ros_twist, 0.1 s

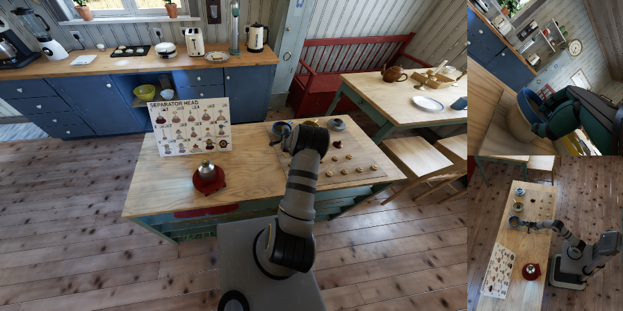R 631 -234 81, 49 -19 -85, 79 -30 53, 22, tips 12 22 104, 18 57 105, 3 57 105. Base. Head -8 52. Camera 14 147 725, 61 -9 -79, -15 -99 0

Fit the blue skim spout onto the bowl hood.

twist: {linear: {x: -0.005, y: 0.006, z: -0.006}, angular: {x: 0.00, y: 0.00, z: 0.00}}
gripper: {position: 0.022}
thumb: {thumb_x: 0.000, thumb_y: 0.000, thumb_z: 0.000}
index: {index_x: 0.000, index_y: 0.000, index_z: 0.000}
middle: {middle_x: 0.000, middle_y: 0.000, middle_z: 0.000}
cmd_vel: {linear: {x: 0.000, y: 0.000}, angular: {z: 0.00}}
head: {pan: 0.00, tilt: 0.00}
